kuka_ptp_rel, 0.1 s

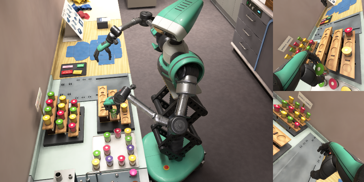R joints 90 86 -79 130 -112 70 -132, 439 -293 253, 0 0 -100, 100 -1 0, 69, tips 15 4 124, 21 89 126, 4 89 125, -13 89 122, -28 89 109. L joints 29 45 -18 118 66 -83 -12, 450 170 182, 0 0 -100, -62 78 0, 38, tips 15 -19 124, 24 -72 125, 6 -72 125, -10 -42 57, -22 -42 51. Torso joints 299. Base. Camera 564 1362 1297, -16 -76 -63, -97 23 -2

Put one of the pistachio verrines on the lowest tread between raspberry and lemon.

R: GRIP(69.5)
L: PTP_REL {A1 0.40, A2 -1.25, A3 -2.07, A4 2.67, A5 -1.56, A6 -0.76, A7 2.68}
L: GRIP(23.4)
